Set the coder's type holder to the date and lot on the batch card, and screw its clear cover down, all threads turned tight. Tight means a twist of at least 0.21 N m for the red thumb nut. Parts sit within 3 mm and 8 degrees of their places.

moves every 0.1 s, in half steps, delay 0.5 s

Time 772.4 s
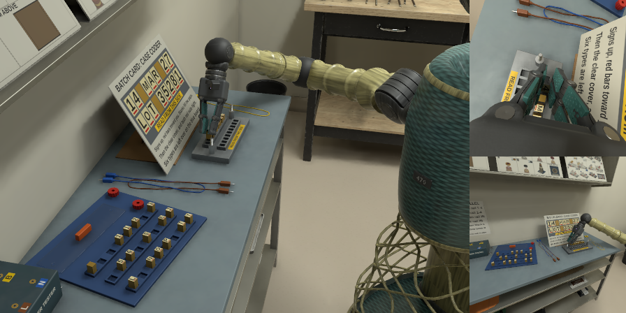C532 R480717638486585449403500525015e564718746

R502504498
R502506498
R502508500
R500510500
R500510498
R500510498
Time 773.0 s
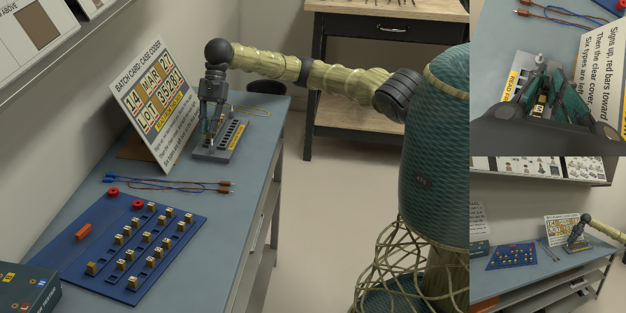C532 R480718638487585448403500525015e564718746

R500510500
hold
R500502500
hold
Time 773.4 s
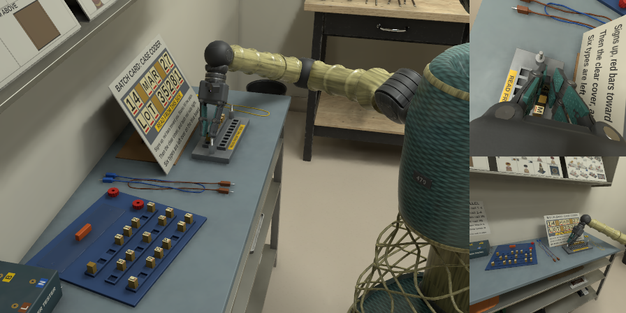C532 R481720638487585448403500525015e565719746

hold
R500500500
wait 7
R500500500500500500510
R500500500500500500508
hold
hold
R502498498
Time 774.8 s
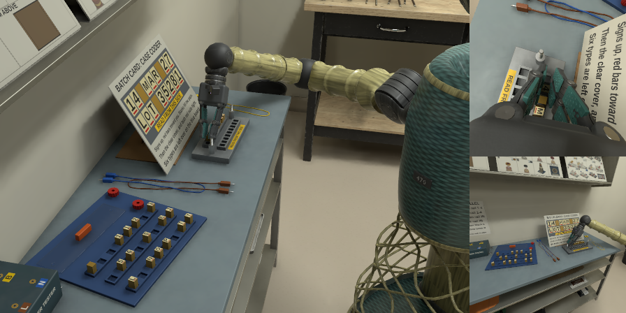C532 R481721638487585448403500525015e565720746

R502492498
R500484498
R500464494
R496448488500500500503
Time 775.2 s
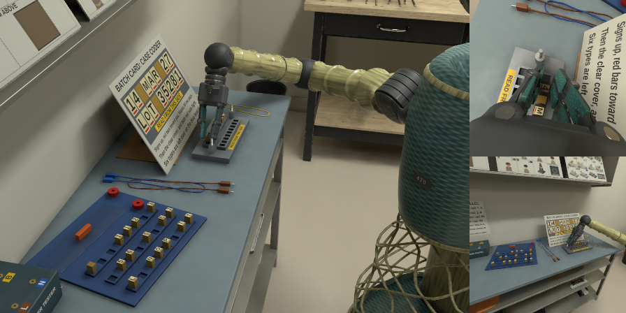C532 R480721638487585448403500525023e565720746

R488450470
R480464448
R470480426496502502500
R464494414492504504500
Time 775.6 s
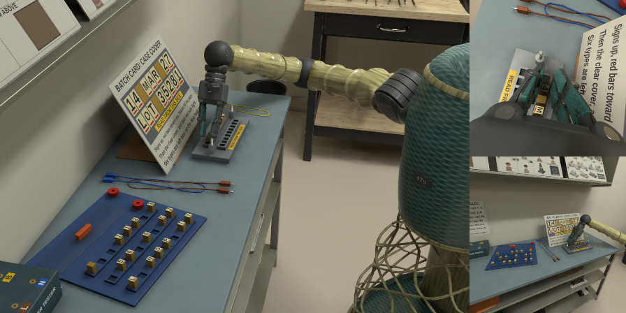C532 R480717638487585448403500525023e564718746

R460498406490506504500
R458500404488506506500
R458500404488506506500
R458500404488506506500
